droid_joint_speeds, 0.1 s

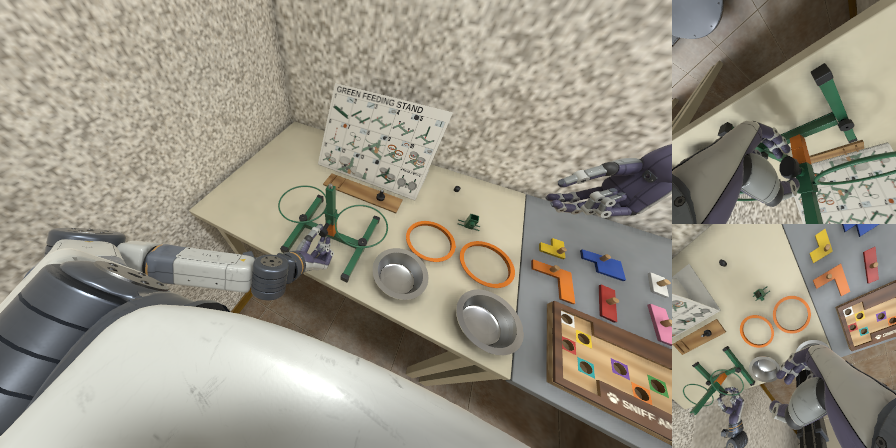R joints 76 47 -55 75 108 -106 103, 560 -224 1185, -32 88 -34, 12 -32 -94, 32, tips 15 23 124, 24 70 126, 7 70 125, -10 40 66, -21 39 60. L joints 13 63 -65 134 -20 -57 -83, 433 216 945, 100 -2 1, 0 24 97, 38, tips 15 -21 124, 23 -74 125, 6 -74 125, -10 -40 66, -22 -39 59. Torso joints 791. Base. Head 24 54. Camera 117 30 1493, 54 24 -81, 41 -91 0

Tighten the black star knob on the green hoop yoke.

[0.00, 0.01, 0.00, 0.02, 0.00, 0.00, 0.01, 0.67, 0.000, 0.000, 0.000, 0.000, 0.000, 0.000, 0.000, 0.000, 0.000, 0.000, 0.000, 0.000, 0.000, 0.000, 0.000, -0.01, 0.00, 0.00, 0.01, -0.01, 0.00, 0.00, 0.61, 0.000, 0.000, 0.000, 0.000, 0.000, 0.000, 0.000, 0.000, 0.000, 0.000, 0.000, 0.000, 0.000, 0.000, 0.000, 0.000, 0.000, 0.000, 0.00, 0.00, 0.00]
